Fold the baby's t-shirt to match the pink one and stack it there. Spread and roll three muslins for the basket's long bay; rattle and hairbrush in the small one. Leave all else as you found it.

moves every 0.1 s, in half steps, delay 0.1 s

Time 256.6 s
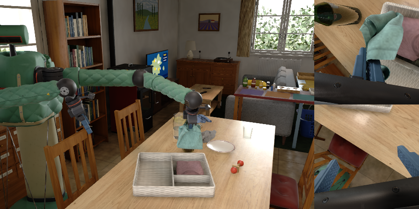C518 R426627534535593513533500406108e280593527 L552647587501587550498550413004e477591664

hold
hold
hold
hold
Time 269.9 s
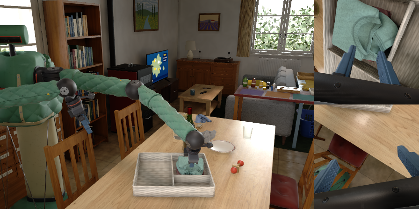C518 R426627534536593513533500406108e280593527 L551683554502585552498552415048e472598622

L480454548465498507500
L476452547465498507516
L475452545465498507500
L475452542465498507517
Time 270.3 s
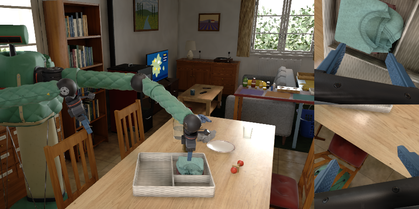C518 R426627534536593513533500406108e279593527 L548674562499595530497530405082e476593649

L476452544463498506500
L476452544465498507500
L483466531475500506500
L490484516
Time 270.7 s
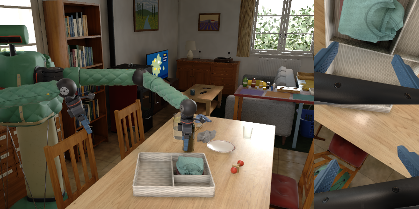C518 R426627534536593513533500406108e279593527 L543665571495600505497505400099e476591674

hold
hold
hold
hold
